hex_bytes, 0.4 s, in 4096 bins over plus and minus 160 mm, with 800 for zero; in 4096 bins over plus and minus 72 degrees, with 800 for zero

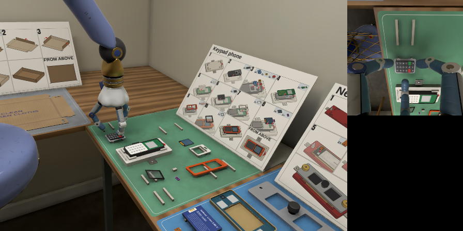R -159 440 781, 0 100 0, 100 0 5, 53, tips 0 -36 139, 29 17 138, -30 17 138. Camera 1293, 3 44 90, 100 -7 0

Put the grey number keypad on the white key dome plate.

7FA7FB8458008008009D380080A7F3800800800800800800
